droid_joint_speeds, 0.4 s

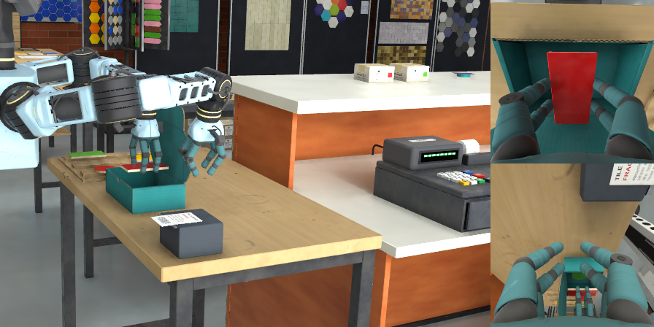R joints 125 66 -120 100 117 -83 -151, 468 -290 144, 0 26 -97, -100 -1 0, 24, tips 19 -20 131, 19 20 131, -19 20 131, -19 -20 131. L joints 100 16 -97 96 99 -85 -11, 428 -6 84, 0 0 -100, -1 100 0, 55, tips 19 35 131, 19 -36 131, -19 -36 131, -19 35 131. Torso joints 675. Base. Camera -267 -1884 581, 46 86 -24, 88 -46 4

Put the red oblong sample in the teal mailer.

[0.00, 0.00, 0.00, 0.00, 0.00, 0.00, 0.00, 0.79, 0.000, 0.000, 0.000, 0.000, 0.000, 0.000, 0.000, 0.000, 0.000, 0.000, 0.000, 0.000, -0.04, 0.00, -0.06, 0.00, -0.04, 0.07, -0.03, 0.64, 0.000, 0.000, 0.000, 0.000, 0.000, 0.000, 0.000, 0.000, 0.000, 0.000, 0.000, 0.000, 0.000, 0.000, 0.000, 0.000]
